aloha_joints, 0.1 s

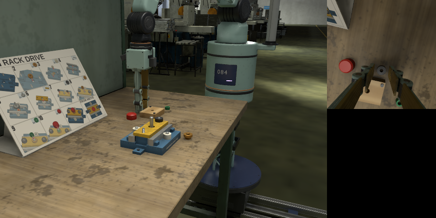R joints 16 52 108 0 20 68, 744 -209 27, 0 0 -100, -100 -9 0, 43. Torso joints 235. Base. Camera 1848 387 401, -87 -39 -30, -41 91 1
[0.285, 0.903, 1.883, -0.002, 0.355, 1.195, 0.25, 0.235, 0.000, 0.000, 0.000]

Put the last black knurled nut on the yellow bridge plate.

[0.285, 0.903, 1.884, -0.001, 0.355, 1.194, 0.09, 0.235, 0.000, 0.000, 0.000]
